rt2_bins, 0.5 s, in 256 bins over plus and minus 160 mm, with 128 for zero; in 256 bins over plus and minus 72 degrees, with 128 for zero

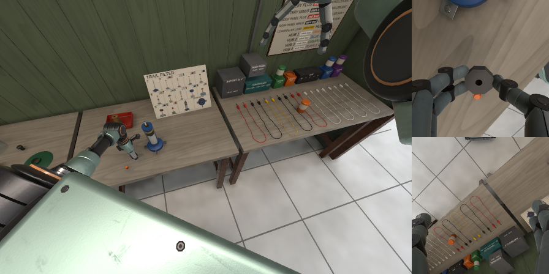R 623 -20 670, 0 0 -100, 0 100 0, 126, tips 0 -75 146, 12 74 147, -12 74 147. L 384 572 71, 0 1 -100, -43 -90 -1, 27, tips 0 22 144, 12 -22 146, -12 -22 146. Base. Camera 122 29 865, 54 21 -81, 37 -93 0

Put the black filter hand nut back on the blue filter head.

0 128 128 128 128 128 128 0 128 128 128 128 128 128 128 128 128 128 128 175 128 128 165 230 128 128 128 128 128 128 128 128 128 128 128 128
